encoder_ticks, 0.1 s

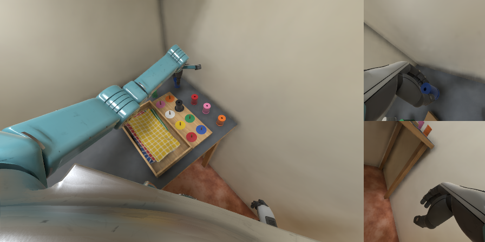R joints 33 55 -121 110 -42 -72 128, 201 -268 663, 10 0 -100, 100 0 10, 34, tips 15 22 125, 21 71 125, 4 71 126. L joints 57 5 -34 49 0 -69 53, 675 200 848, 0 0 -100, -89 -46 0, 27, tips 16 -24 125, 21 -66 125, 4 -66 126. Torso joints 325. Base. Camera 128 19 1366, 51 15 -85, 27 -96 0
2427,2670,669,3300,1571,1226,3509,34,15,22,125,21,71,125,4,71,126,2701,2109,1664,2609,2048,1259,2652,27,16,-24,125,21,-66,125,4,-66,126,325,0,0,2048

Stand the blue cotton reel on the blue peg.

2427,2670,669,3300,1570,1226,3509,34,16,22,125,21,71,125,4,71,125,2698,2125,1655,2692,2063,1188,2653,12,16,-35,122,21,-59,123,5,-60,124,325,0,0,2048
